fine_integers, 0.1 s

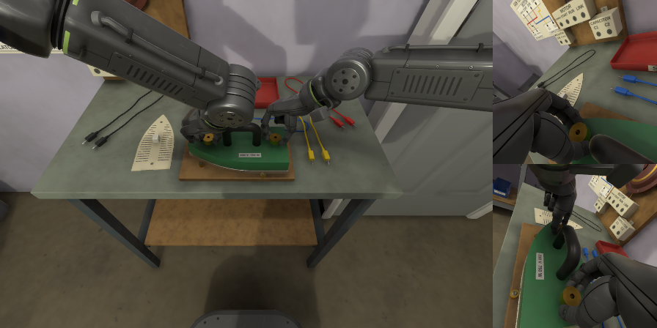R 497 -67 74, -15 10 -98, 59 81 0, 21, tips 14 22 104, 20 55 105, 5 56 105, -9 35 48, -18 34 43. L 495 86 75, 15 -8 -99, -47 -88 0, 21, tips 14 -22 104, 20 -56 105, 5 -56 105, -8 -35 47, -18 -34 43. Base. Head 0 52. Camera 129 0 453, 61 0 -79, 0 -100 0
49697,-6729,7444,-9170,-28246,-791,2061,1411,2249,10411,2043,5533,10519,539,5607,10475,-858,3490,4753,-1793,3425,4325,49548,8554,7534,29992,-7525,2547,2075,1373,-2249,10428,2006,-5584,10540,507,-5585,10534,-798,-3476,4735,-1802,-3426,4299,0,0,0,-7,9087

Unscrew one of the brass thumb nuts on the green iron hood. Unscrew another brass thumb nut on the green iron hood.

49778,-6849,7477,-10468,-27803,-907,2206,1415,2145,10410,2046,5686,10521,539,5754,10466,-876,3507,4742,-1756,3427,4309,49552,8521,7574,29544,-8880,2494,2207,1373,-2144,10429,2008,-5683,10540,507,-5686,10537,-809,-3446,4767,-1801,-3324,4302,17,9,7,-35,9067
